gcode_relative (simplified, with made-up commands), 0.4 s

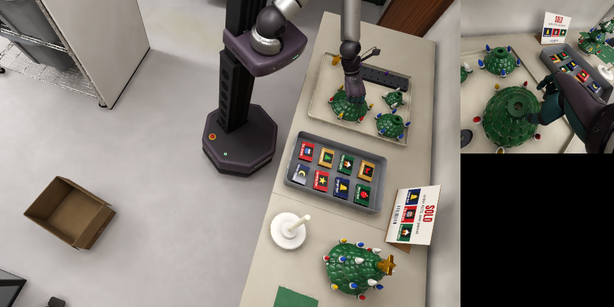R 424 244 953, 8 25 -96, 93 -37 -2, 40, tips 15 9 125, 15 85 125, 6 43 74, -10 40 65, -21 39 59. Base. Camera 666 -672 1953, -31 28 -91, 58 81 5

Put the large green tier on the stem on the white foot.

G91 G1 X-6.7 Y22.8 Z-7.9 A5.9 B-3.1 C6.1 S40.7
